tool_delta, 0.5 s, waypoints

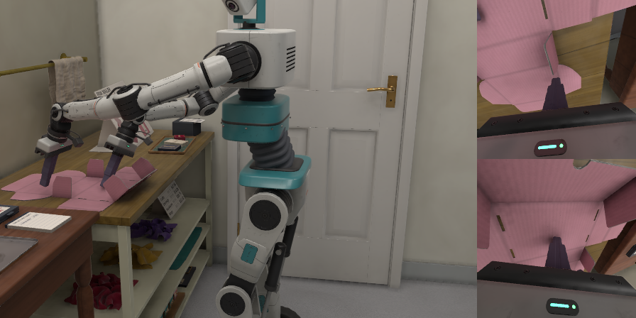R -456 558 1698, -38 88 -28, -28 -40 -87, 0. L -639 531 1636, -36 93 11, -30 0 -95, 0. Base. Camera 577, 0 26 96, 100 -1 0

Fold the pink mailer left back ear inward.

R508486514501500500501 L500501501500500500501 B500500500
